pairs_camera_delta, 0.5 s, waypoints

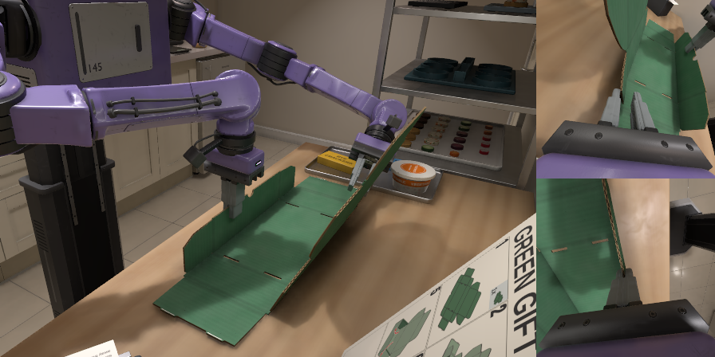R -65 55 759, -7 88 47, -86 -29 42, 3. L 199 18 905, -42 80 -42, -91 -37 20, 22. Base. Camera 443, 4 -90 -43

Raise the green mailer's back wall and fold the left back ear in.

R: position x=-1 y=+2 z=+2 rotation rx=+0.9 ry=+0.3 rz=+0.8 grip=-3 | L: position x=+35 y=+23 z=-23 rotation rx=+7.2 ry=-4.9 rz=-7.3 grip=-22 | base forward=+0 left=+0 turn_left=+0.0
